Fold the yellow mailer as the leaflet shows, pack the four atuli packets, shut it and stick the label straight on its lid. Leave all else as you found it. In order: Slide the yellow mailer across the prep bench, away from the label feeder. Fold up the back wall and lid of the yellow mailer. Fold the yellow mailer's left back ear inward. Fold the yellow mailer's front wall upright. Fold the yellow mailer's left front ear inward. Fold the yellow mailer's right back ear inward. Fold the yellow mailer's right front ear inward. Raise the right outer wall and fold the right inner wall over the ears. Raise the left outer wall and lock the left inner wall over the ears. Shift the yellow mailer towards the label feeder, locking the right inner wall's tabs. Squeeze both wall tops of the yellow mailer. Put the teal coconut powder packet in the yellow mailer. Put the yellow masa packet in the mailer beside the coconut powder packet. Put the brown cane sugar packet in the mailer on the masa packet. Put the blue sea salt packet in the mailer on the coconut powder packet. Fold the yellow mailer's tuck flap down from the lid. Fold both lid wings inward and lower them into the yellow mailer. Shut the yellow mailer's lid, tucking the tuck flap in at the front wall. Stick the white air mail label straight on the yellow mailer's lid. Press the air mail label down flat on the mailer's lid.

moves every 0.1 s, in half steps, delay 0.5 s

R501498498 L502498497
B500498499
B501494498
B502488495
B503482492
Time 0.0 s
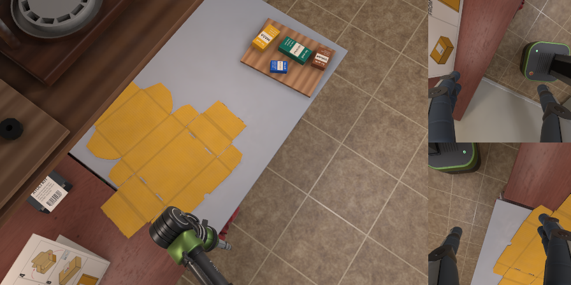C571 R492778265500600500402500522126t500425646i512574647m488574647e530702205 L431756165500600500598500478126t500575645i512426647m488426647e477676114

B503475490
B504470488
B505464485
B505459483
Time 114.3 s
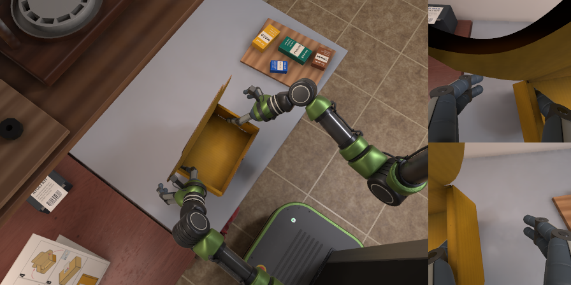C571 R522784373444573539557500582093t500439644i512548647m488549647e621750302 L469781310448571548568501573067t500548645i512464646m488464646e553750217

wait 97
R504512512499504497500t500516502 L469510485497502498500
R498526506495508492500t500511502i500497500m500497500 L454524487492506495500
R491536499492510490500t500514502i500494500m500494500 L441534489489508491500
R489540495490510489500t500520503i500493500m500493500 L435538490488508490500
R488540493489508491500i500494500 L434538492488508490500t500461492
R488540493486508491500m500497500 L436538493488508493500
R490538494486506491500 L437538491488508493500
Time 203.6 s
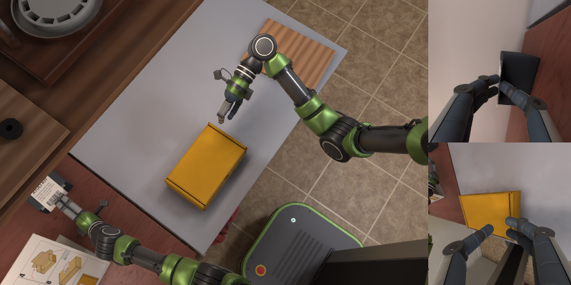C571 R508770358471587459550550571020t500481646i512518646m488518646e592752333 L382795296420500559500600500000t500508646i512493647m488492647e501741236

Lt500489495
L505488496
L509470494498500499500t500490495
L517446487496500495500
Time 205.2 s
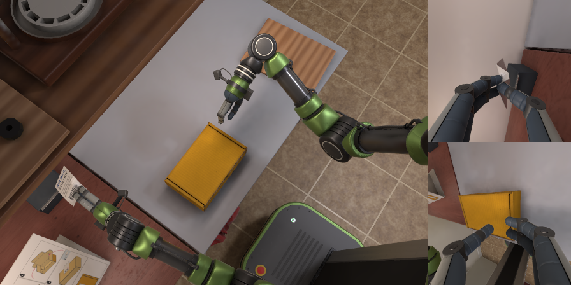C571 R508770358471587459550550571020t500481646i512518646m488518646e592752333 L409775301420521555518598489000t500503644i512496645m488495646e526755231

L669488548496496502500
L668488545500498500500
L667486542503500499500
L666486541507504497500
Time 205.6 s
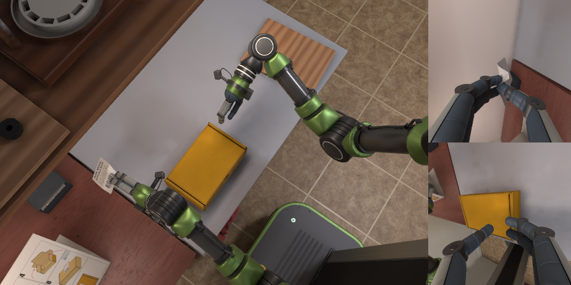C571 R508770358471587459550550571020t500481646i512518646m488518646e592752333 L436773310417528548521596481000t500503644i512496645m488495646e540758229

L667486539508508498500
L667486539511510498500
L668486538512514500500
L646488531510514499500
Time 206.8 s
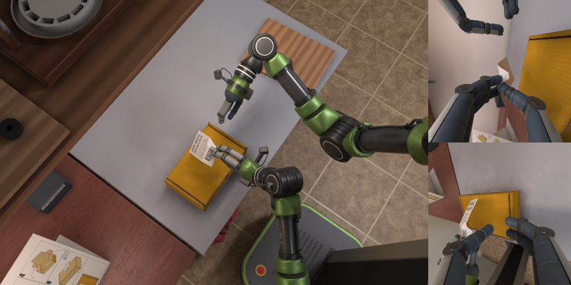C571 R508770358471586459550550571020t500481646i512518646m488518646e592752333 L505768328420524555520597486000t500503644i512496645m488495645e554760216

L505514496456518532500
L505516496454518532500
L505520496459514531500
L506524494468512525500
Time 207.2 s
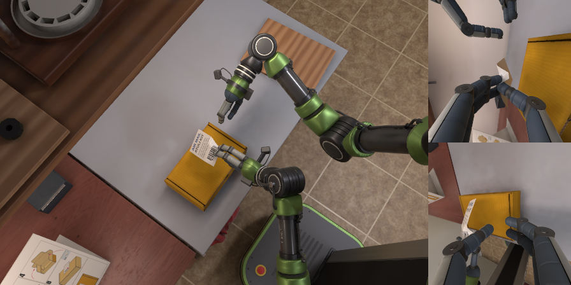C571 R508770358471586459550550571020t500481646i512518646m488518646e592752333 L505768328421524556518597484000t500503644i512496645m488495645e554760216

L506530494479508515500
L507534493
L506530494
L506522494
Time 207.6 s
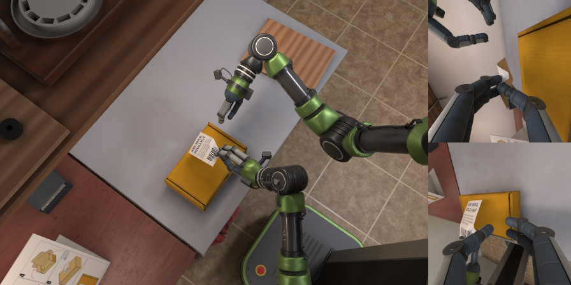C571 R508770358471586459550550571020t500481646i512518646m488518646e592752333 L506771327422524558497591458000t500503644i512496645m488495645e554760218

hold
hold
hold
hold
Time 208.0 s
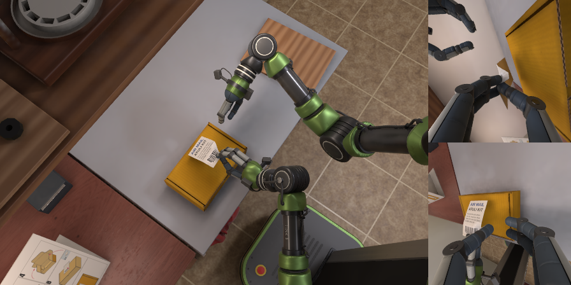C571 R508770358471586459550550571020t500481646i512518646m488518646e592752333 L507776327422524558492587452000t500503644i512496645m488495645e554760217

R473516471 L499510497498502496500
R447534445 L498520496495504492500
R424548421 L496526495485504479500
R420552414 L499522494477502469500
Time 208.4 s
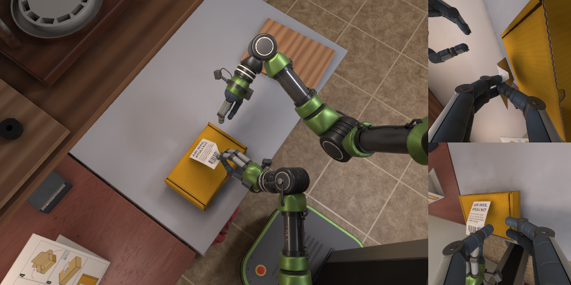C571 R508770358471586459550550571020t500481646i512518646m488518646e592752333 L507777327422524558492587452000t500503644i512496645m488495645e554760217

R425550417 L500516496471500460500
R433548422 L503510499471500460500
R447542434 L503506499479500470500
R462538445
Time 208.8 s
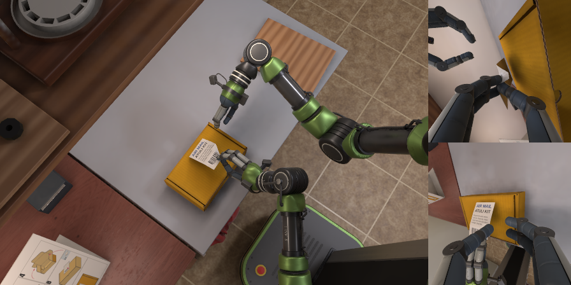C571 R502774351471586459550550571020t500481646i512518646m488518646e590752331 L507780326424529558495586450000t500503644i512496645m488495645e554760217

R478532464
R490530479
R497528493
R501528498
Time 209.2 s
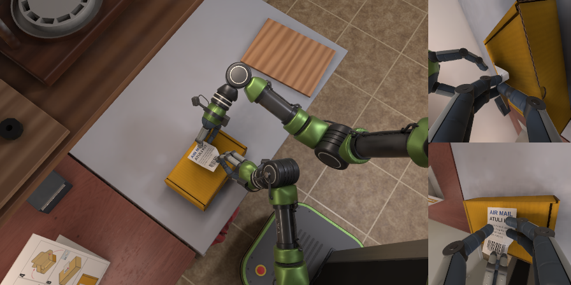C571 R489783338472587459550550571020t500481646i512518646m488518646e587752327 L507783326434554552513576436000t500503644i512496645m488495645e553759224

hold
R501514498
hold
Ri500505502m500504502
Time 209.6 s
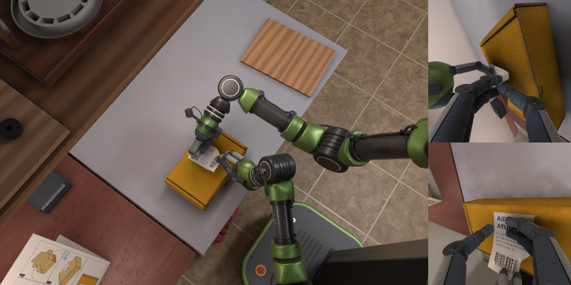C571 R487788334471587459550550571020t500481646i512518646m488518646e586752325 L507783326435556551514575435000t500503644i512496645m488495645e553759226

R500508496i500506503m500506503
Ri500507503
Ri500508503m500507503
Ri500509503m500508503
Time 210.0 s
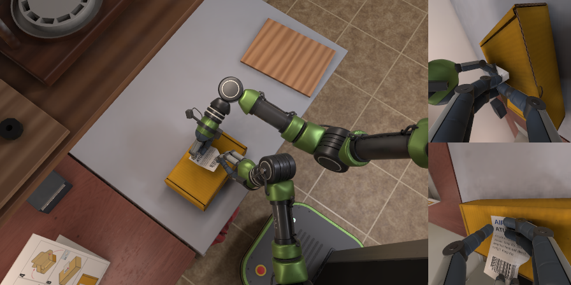C571 R487789335471587459549550571016t500481646i512514645m488514645e586752325 L507783326435556551514575435000t500504644i512496645m488495645e553759226

Ri500510503m500508503 Lt500497498i500503498m500504498
Ri500510504m500509503 Lt500499500i500501500m500501500
Ri500511504 Lt500502500i500498500m500498500
Ri500511504m500510503 Lt500503500i500497500m500497500
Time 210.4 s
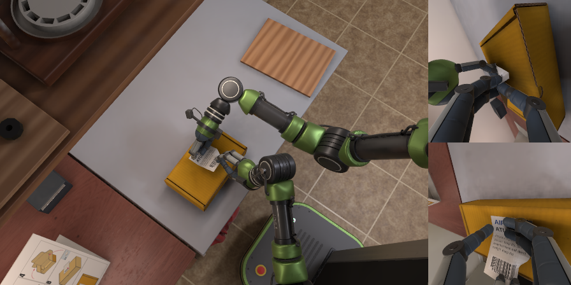C571 R487789335471587459550550571016t500481646i512514645m488515645e586752325 L507783326435556551514575435000t500504644i512496645m488495645e553759226

Ri500512504m500510503 Lt500504500i500496500m500496500
Ri500512504m500510503 Lt500510500i500491500m500492500
Ri500513504m500511503 Lt500512501i500492501m500493501
Lt500512501m500494501
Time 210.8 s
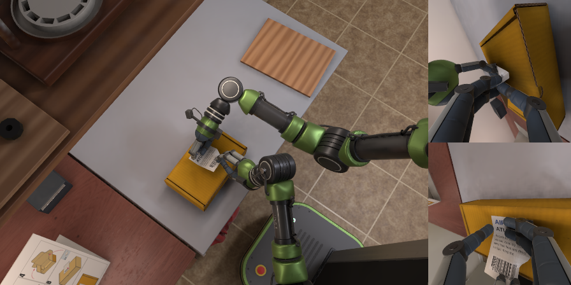C571 R487789334471587459549550571017t500481646i512515646m488516646e586752325 L507783326435556551514575436000t500505644i512495645m488494646e553759226

Ri500514504m500511503 Lt500510502i500496501
Rm500511503 Lt500507502
Rm500512503 Lm500498500
Ri500515504
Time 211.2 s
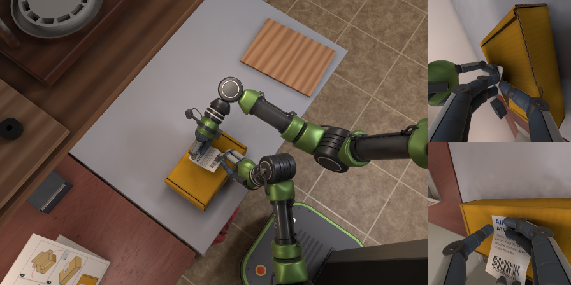C571 R487789334471587459549550571018t500481646i512516646m488516646e586752325 L507783326435556551514575436007t500512644i512488645m488488646e553759226

Lt500502500m500499500
Ri500516503m500512503 Lt500501500
Rm500513503 Lt500499500
hold
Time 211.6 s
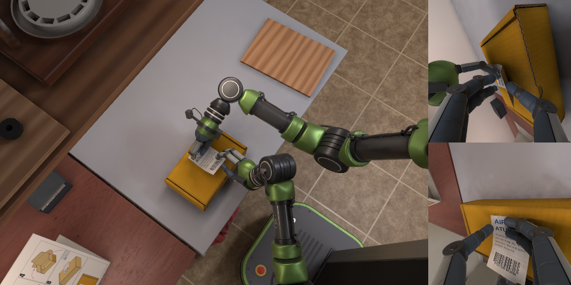C571 R487788334471587459549550571018t500481646i512516646m488516646e586752325 L507783326435556551514575436019t500521646i512485646m488485646e553759226

Ri500516504 Lt500498500
Ri500516504 L504502500498500499500t500498500
Rm500513503 L506504502t500498500
Ri500516504 L510506504498500496500
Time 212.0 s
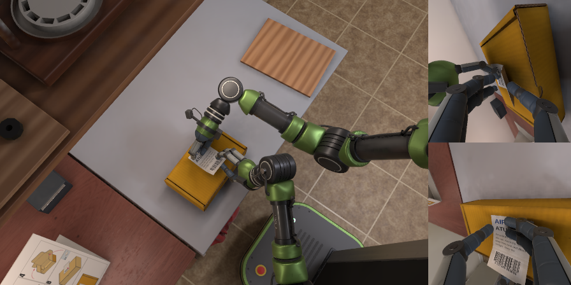C571 R487788334471586459549550571019t500481646i512517646m488517646e586752325 L507783326435556551514575436019t500521646i512484646m488484646e553759226

Ri500517504 L510506504t500497500
L511508502498500496500
L509508501496500495500
L508508498t500497499
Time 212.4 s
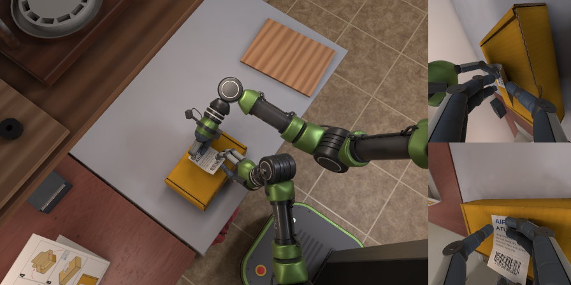C571 R487788334471587459549550571019t500481646i512517646m488518647e586752325 L507784326435556551514575435018t500519646i512484646m488484646e553759226

L509506496498500496500
L510504495
L511500493
Rm500511503 L513498491
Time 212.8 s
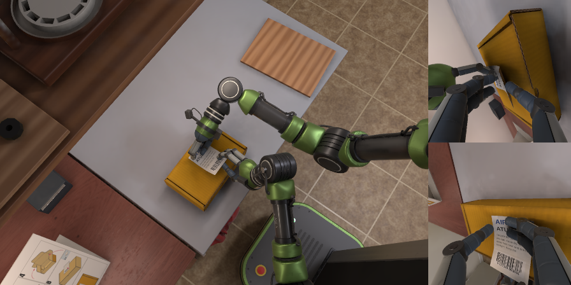C571 R487788334471587459549550571020t500481646i512518647m488519647e586752325 L509785326436558550516574434016t500518646i512484646m488484646e553759227

L515498491t500499499
Ri500517503 L513498491t500501500
L509498494
L509498494
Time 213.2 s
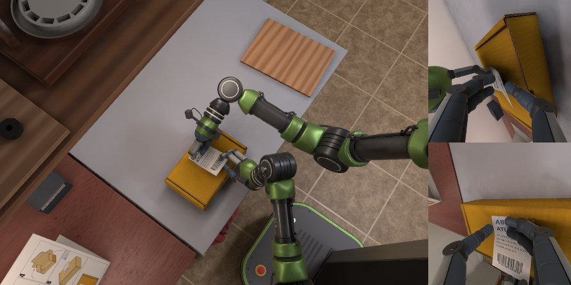C571 R487788334471587459549550571020t500481646i512517647m488519647e586752325 L510786325437560549517573433016t500517646i512484646m488484646e553759226

L510498492
L514496490
L519492486502500501500
Ri500517503m500510503 L525488483502500504500
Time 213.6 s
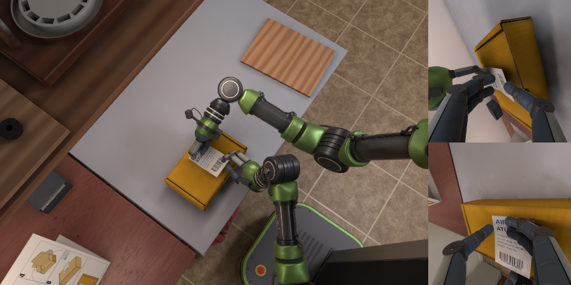C571 R487788334471587459549550571020t500481646i512518647m488519647e586752325 L512785324437560549517573433015t500516645i512484646m488484646e553759225

L527488479504500505500
L524490484
Ri500518504 L515492488
L509496494
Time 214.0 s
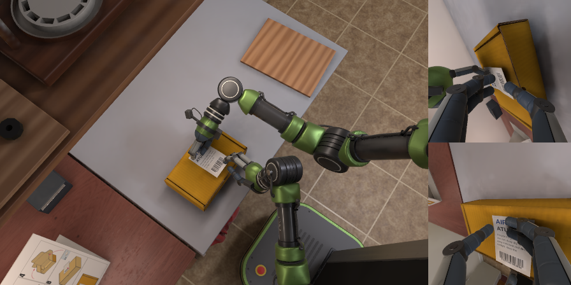C571 R487788334471587459549550571020t500481646i512518646m488519647e586752325 L514785323437560549517573433015t500517645i512484646m488484646e553760224

hold
hold
hold
hold
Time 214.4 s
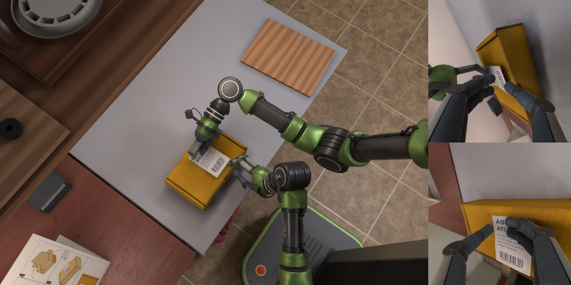C571 R487788334471587459549550571020t500481646i512518646m488519647e586752325 L518783320435557550515574435015t500517645i512484646m488484646e554760220

Rm500509503
L499500502
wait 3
R503496499 L507486488520484491500t500505500i500495500m500496500
R509480494 L513472475538468484500t500513500i500487500m500487500
